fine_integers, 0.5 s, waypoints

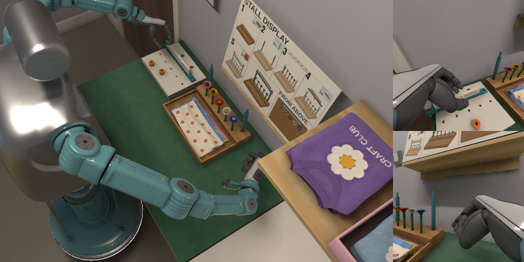R 598 -371 111, 32 77 -56, 88 -2 48, 0, tips 21 44 80, 18 47 124, 6 44 75. L 576 230 168, 0 -57 -82, -100 0 0, 26, tips 15 -26 124, 21 -68 126, 4 -67 125. Base. Camera 61 -811 1399, 28 42 -86, 85 -53 2
59823,-37055,11072,-16041,-19938,-13135,0,2109,4381,8041,1771,4739,12444,574,4355,7486,57550,22985,16832,18715,-18695,5882,2627,1480,-2611,12442,2111,-6758,12581,423,-6719,12525,0,0,0

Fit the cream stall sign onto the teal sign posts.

59816,-38053,11089,-16055,-19936,-13139,0,2105,4393,8048,1770,4744,12465,572,4354,7476,57548,22962,16840,18716,-18696,5881,2646,1488,-2517,12441,2109,-6762,12579,426,-6723,12522,0,906,-1
